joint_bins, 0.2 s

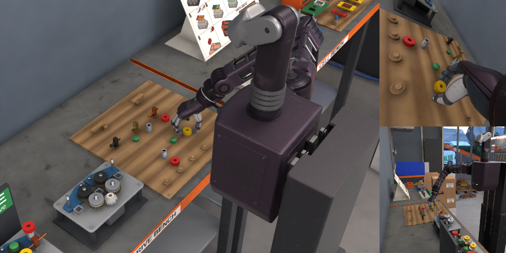R joints 81 74 -122 108 71 -16 1, 412 -268 903, 0 0 -100, 76 65 0, 36, tips 13 15 105, 20 64 105, 5 64 105, -8 34 56, -18 33 51. Torso joints 766. Base. Camera -275 717 1990, 42 -61 -67, -81 -59 3

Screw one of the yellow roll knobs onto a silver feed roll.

128 128 128 128 128 128 128 93 128 133 129 128 124 129 128 125 129 128 128 128 128 128 128 128 128 128 128
